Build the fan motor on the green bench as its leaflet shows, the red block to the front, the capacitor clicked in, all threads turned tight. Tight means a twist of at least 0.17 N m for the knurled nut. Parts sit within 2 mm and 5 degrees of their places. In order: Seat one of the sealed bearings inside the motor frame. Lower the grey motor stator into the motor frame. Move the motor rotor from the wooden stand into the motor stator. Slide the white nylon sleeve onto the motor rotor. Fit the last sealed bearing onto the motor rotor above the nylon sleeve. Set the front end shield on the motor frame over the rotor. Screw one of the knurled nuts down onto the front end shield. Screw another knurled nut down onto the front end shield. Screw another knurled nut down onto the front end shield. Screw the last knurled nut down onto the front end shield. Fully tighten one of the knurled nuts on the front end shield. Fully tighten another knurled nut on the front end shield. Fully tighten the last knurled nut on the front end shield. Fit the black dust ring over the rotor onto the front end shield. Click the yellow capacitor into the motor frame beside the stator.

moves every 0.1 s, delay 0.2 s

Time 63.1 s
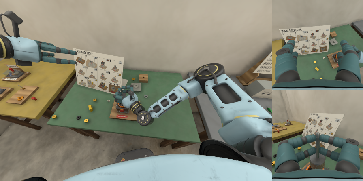C552 R480605333437500578578500563004t519490609i519510608m481510608r481490609e573565315 L427550340535557574590500457112t519566631i519434631m481434631r481566631e384573250

R501513498
hold
hold
hold
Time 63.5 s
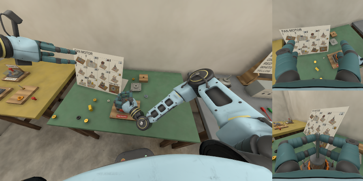C552 R479612332437499577577500563004t519490609i519510608m481510608r481490609e571569315 L427550340535557574590500457112t519566631i519434631m481434631r481566631e384573250

hold
R501499499
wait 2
R501499499
R501501501501500500500
R502502502
R502504501
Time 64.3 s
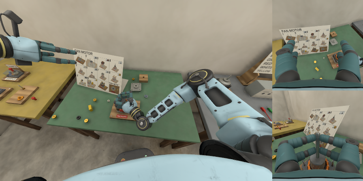C552 R479612332436500577577500564004t519490609i519510608m481510608r481490609e571569315 L427550340535557574590500457112t519566631i519434631m481434631r481566631e384573250

R502505500501500500500t500506496m500492494
R501506499
R501506499
R501506499
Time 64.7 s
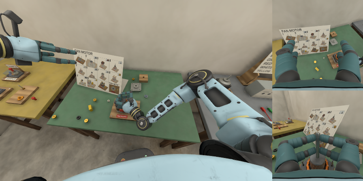C552 R479614333436499577577500564004t519490609i519510608m481510608r481490609e571570314 L427550340535557574590500457112t519566631i519434631m481434631r481566631e384573250

R501506499
R501506499
R501505499
R501505499
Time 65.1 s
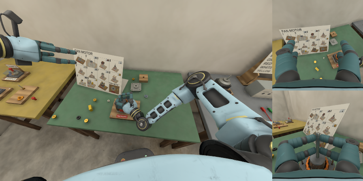C552 R479616333436498577577499564004t519490609i519510608m481510608r481490609e570571314 L427550340535557574590500457112t519566631i519434631m481434631r481566631e384573250

hold
hold
hold
hold
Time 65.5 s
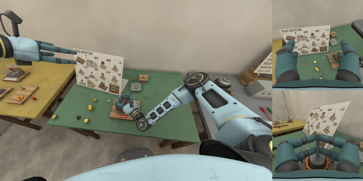C552 R479618333436498577577499564004t519490609i519510608m481510608r481490609e570572314 L427550340535557574590500457112t519566631i519434631m481434631r481566631e384573250

R501501499
R501503499
R501507499
R501510499
R501512499
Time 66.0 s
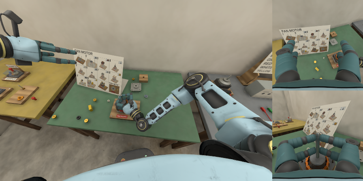C552 R479619333436498577577499564004t519490609i519510608m481510608r481490609e570573314 L427550340535557574590500457112t519566631i519434631m481434631r481566631e384573250

R502512499
R501509499
R501506499
Re502506497
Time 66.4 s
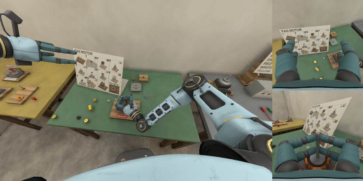C552 R479623333436498577577499564004t519490609i519510609m481510608r481490609e569575313 L427550340535557574590500457112t519566631i519434631m481434631r481566631e384573250

R501501499
hold
hold
hold
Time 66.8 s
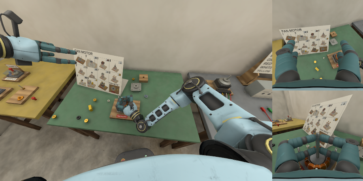C552 R479624333436498577577499564004t519490609i519510608m481510608r481490609e569577312 L427550340535557574590500457112t519566631i519434631m481434631r481566631e384573250

R501500499t500504497i500494496m500494496r500506496
Rt500501499i500498499m500498499r500502499
Rt500499500i500501500m500501500r500499500
Rt500497500i500503500m500503500r500497500
Rt500495500i500505500m500505500r500495500
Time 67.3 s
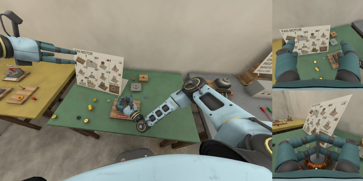C552 R479625333436498577577499564005t519490609i519511609m481510609r481489609e569577312 L427550340535557574590500457112t519566631i519434631m481434631r481566631e384573250

Rt500487499i500513499m500513499r500487499
R502499499t500488500i500510500m500511500r500489500
Rt500492500m500508500r500493500
Rt500498500
